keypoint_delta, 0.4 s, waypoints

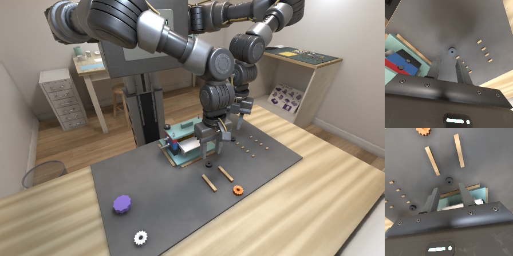R 68 419 430, 0 100 0, -89 0 -46, 46. L 169 407 575, 0 100 0, 93 0 -36, 36. Base. Camera 497, 1 59 80, 100 -1 0

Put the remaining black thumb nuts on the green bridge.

R501501501499499499499499500 L510512502503500515497500485 B500500501
